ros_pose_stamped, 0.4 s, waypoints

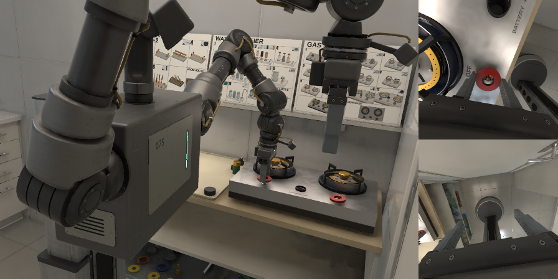R 450 -76 479, 0 0 -100, 0 -100 0, 110. L 251 566 115, 0 0 -100, -6 -100 0, 52. Base. Camera 439 -655 631, -31 90 -30, 94 34 5
right_pose: {position: {x: 0.4497, y: -0.0763, z: 0.4791}, orientation: {x: 1.000, y: 0.000, z: 0.001, w: 0.000}}
right_gripper: {position: 0.1100}
left_pose: {position: {x: 0.2514, y: 0.5656, z: 0.1147}, orientation: {x: -0.999, y: 0.032, z: 0.002, w: 0.000}}
left_gripper: {position: 0.0516}
base: {forward: 0.0000, left: 0.0000, turn_left: 0.000}

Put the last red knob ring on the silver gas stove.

right_pose: {position: {x: 0.4500, y: -0.0762, z: 0.4790}, orientation: {x: 1.000, y: 0.000, z: 0.000, w: 0.000}}
left_pose: {position: {x: 0.2515, y: 0.5652, z: 0.0978}, orientation: {x: -0.999, y: 0.032, z: 0.002, w: 0.001}}
left_gripper: {position: 0.0418}
base: {forward: 0.0001, left: -0.0001, turn_left: 0.000}
